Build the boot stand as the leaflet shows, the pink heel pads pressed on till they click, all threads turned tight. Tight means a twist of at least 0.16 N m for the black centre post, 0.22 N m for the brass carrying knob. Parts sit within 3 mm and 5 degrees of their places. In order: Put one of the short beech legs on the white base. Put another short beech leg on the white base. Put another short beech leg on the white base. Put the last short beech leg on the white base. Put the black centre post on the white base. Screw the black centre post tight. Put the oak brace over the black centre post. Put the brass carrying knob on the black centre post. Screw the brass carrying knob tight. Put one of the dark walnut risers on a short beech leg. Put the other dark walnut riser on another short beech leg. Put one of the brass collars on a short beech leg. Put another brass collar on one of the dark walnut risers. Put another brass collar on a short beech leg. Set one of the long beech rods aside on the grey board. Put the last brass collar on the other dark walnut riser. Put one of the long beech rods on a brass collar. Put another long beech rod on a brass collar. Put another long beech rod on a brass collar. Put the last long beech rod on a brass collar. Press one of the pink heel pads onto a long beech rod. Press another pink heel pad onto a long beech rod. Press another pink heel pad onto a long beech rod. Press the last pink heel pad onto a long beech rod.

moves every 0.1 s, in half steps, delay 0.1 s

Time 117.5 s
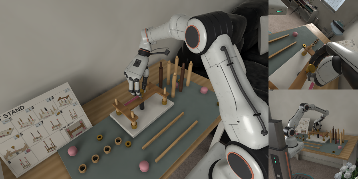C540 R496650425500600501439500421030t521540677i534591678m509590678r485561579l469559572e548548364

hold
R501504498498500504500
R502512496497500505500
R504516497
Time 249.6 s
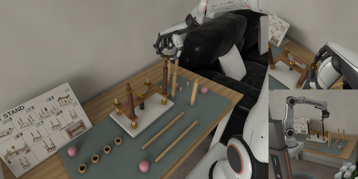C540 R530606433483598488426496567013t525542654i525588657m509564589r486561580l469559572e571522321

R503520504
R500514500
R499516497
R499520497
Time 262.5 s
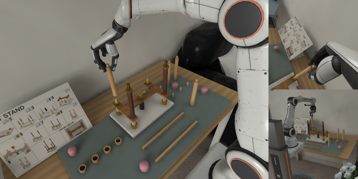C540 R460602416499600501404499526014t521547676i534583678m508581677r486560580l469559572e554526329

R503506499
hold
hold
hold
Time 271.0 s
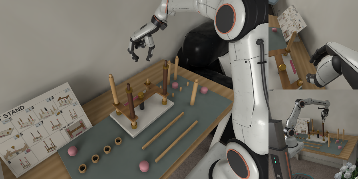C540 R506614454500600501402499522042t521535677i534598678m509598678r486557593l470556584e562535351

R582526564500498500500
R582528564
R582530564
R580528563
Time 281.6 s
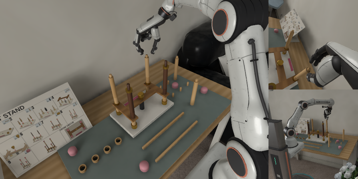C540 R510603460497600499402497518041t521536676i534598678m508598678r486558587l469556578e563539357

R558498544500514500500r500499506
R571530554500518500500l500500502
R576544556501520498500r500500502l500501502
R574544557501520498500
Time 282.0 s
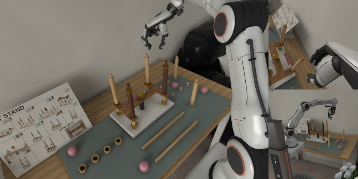C540 R524608471497600499405498530042t521535676i534598678m508599678r486557593l470554583e567543363

R576542556501520498500m501500500
R576542556501520498500l500501501
R576542558502520496500
R574542557504520497500
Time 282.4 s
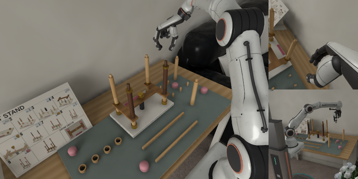C540 R541617484498600499410499544042t521535676i534598678m509599678r486557593l470555584e573551371

R576544558504520497500
R575544556504520497500
R563546547504518497500
R550546538504514497500
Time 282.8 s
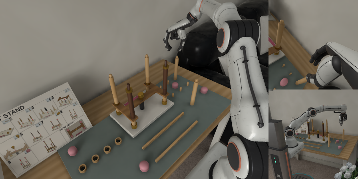C540 R555626495499600499417500555042t521535676i534598678m509599678r486557593l470556584e577559377

R527542521504508497500
R511534508
R502516501
hold
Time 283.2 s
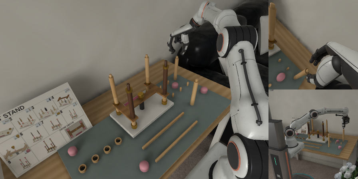C540 R561635499500600500420500559042t521535676i534598678m509599678r486557593l470556584e580566381

hold
R499498497
hold
R499506497t500505500i500495500m500495500
R499518497
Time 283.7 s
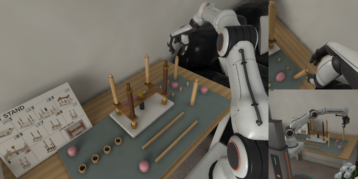C540 R561635500500600501419500559042t521535676i534598678m509598678r486557593l470556584e580565380

R499534497i500495500m500495500
R498546499i500499500m500499500
R497548496t501506499i500497499m499497499r499501498l500500498
R499538497t500501500i500499500m499500500r499500500l500500501
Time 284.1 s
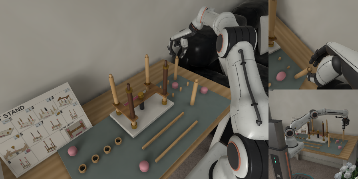C540 R560643500500600500419500559032t521540676i534593678m509593678r486557593l470556584e580567381

R501522498t501505499i500497499m500497499r500500499l500500499
R501506498t500498501i500501501m500500501r500500501l501500501
Rr500500501
Rm500501501
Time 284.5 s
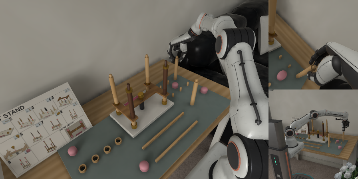C540 R560648500500600501419500559028t522543676i534591678m509592678r486557593l470556584e580568382

hold
Rt500506500i500493500m500495500
hold
Rt500506500i500493500m500495500
Rt500505500i500493500m500495500
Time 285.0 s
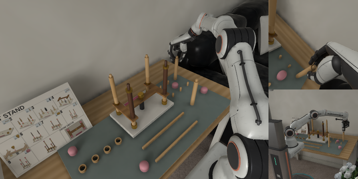C540 R560648500500600501420500559021t522545677i534587679m509588678r486557594l470556584e580567382

Rt500500499i500498500m500495500
Rt500502499i500497499m500499499
Rt501509497i499496498m500498498r500500499l500500499
Rt501515497i499493498m500497498r500500496l500500496
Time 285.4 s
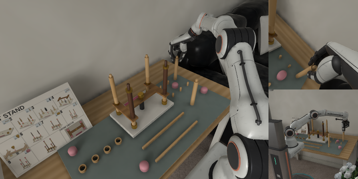C540 R560648500500600501419500559017t521546677i534583679m509585678r486557594l470556584e580567382

R499488497t501513497i499494498m500496498l501500496
R499472497m500495498r500500496l501501496
R500456496i498493498r500500496l501501496
R500446496m500494498r500501496
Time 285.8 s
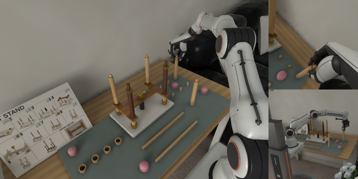C540 R560644500500600501420500559014t521549677i534583678m509586678r486557589l470556580e580566381

R499436493t502512497r500501496l500501497
R494426486t502512496r500501496l500501497
R486416470t502513496i498492497r500501496l500501497
R478416448498498499500t502515495m499493497r500501496l500501497
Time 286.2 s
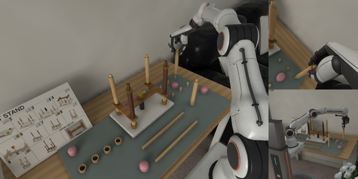C540 R559630498500600501420499559014t521549677i534583679m509585678r486558584l470558575e579559377

R472418433i498491497r499501497
R470420429500498500500r499502498l500501498
R470418429m500493497
R470418429497496501500
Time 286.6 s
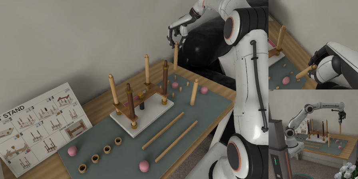C540 R554612484500600502419499558014t521549676i534583679m508585678r486559580l469559572e576542362

R471422430r500502499
R471422430
R471418430498496499500
R470418429
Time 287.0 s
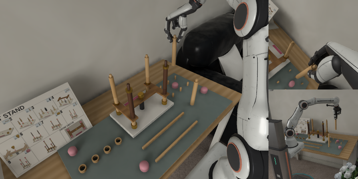C540 R547595470500600502418499557014t521549676i534583679m508585678r486561579l469559572e573532348

R470418429497498501500
R471420430496498500500
R471418430497496501500
R471420430497496501500
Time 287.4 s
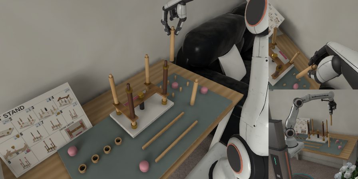C540 R541578455500600502417499556014t521549676i534583679m508585678r486561579l469559572e572526335

R471420430
R470420432
R473424436498496499500
R475436441
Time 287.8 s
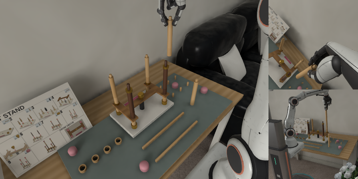C540 R535560440500600502416499554014t521549676i534583679m508585678r486561579l469559572e571523324

R480464453497498501500
R488500471
R495520488
R499518497
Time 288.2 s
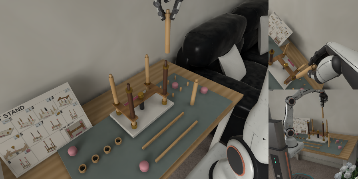C540 R531555432500600501415499553014t521549676i534583679m508585678r486561579l469559572e570522319

R500508500
R501504498
R501506498
R501506498
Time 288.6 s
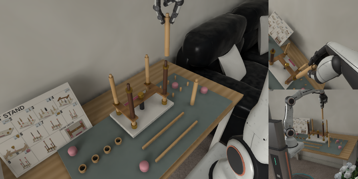C540 R531558432500600501415499553014t521549676i534583679m508585678r486561579l469559572e571521319

hold
hold
hold
R500510500
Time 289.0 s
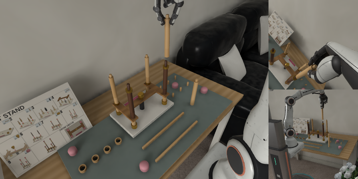C540 R531559432500600501415499553014t521549676i534583679m508585678r486561579l469559572e571521318

R496520503
R496524503
R497522501
R499518497
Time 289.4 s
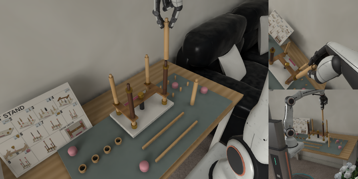C540 R530564433500600500415500553014t521549676i534583679m508585678r486561579l469559572e570521318

R501514498
R501510498
R501510498
hold
